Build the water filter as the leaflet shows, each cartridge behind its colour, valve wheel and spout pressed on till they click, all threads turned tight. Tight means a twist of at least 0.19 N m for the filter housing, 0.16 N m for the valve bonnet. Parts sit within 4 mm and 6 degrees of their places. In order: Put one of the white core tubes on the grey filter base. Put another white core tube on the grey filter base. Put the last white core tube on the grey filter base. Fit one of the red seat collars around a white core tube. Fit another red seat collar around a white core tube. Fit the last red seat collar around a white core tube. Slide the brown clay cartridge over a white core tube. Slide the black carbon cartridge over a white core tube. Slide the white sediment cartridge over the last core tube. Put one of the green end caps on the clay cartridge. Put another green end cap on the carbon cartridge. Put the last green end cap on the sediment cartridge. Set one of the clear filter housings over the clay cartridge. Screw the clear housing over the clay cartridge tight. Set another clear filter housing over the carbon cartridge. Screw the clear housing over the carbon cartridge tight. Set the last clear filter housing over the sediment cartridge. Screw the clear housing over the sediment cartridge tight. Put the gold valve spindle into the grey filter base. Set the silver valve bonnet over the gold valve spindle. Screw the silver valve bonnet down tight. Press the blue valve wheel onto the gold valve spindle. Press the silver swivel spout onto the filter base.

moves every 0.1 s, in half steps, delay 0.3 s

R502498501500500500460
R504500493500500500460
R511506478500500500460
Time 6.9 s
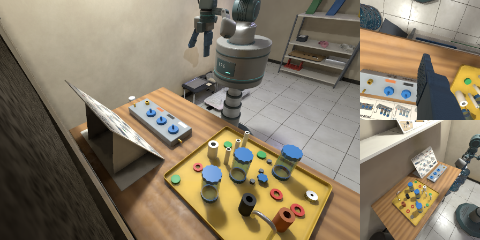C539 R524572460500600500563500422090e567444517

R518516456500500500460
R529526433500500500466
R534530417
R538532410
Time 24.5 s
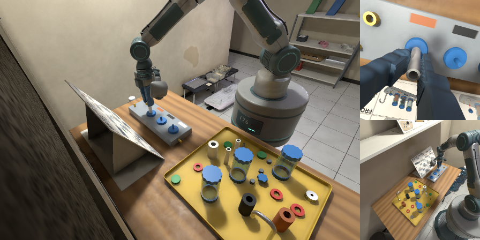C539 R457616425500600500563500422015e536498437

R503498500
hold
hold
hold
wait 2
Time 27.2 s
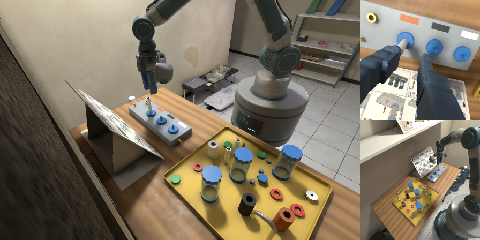C539 R468594417499600500563500422030e554485435

R596496437
R595500439
R595504439
R595508438
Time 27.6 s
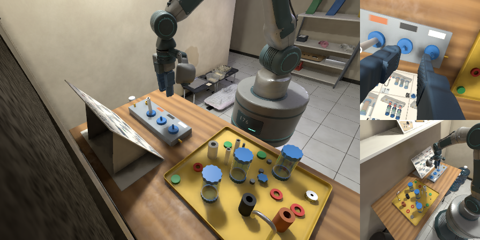C539 R487592405499600500563501422030e567479433

R595510439
R594512440
R594516440
R592520439
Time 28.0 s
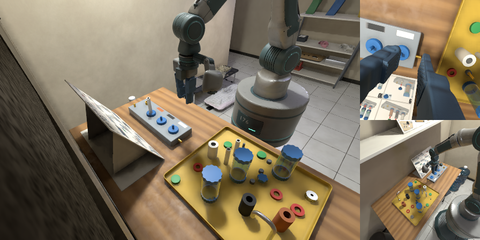C539 R506594392499600500563501422030e577476431

R592522439
R591526440
R590532442
R584540445
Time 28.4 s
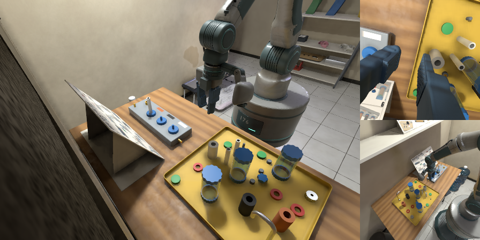C539 R526597379499600501563501422030e584475428

R568550455
R551556467
R528548482
R514534493
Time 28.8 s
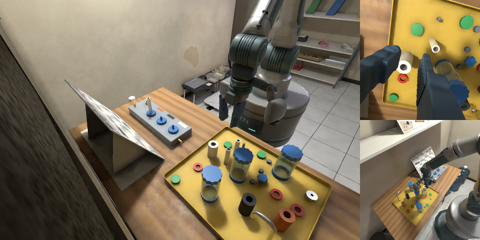C539 R543605367499600501563501422030e586476421

R504516501
hold
hold
hold
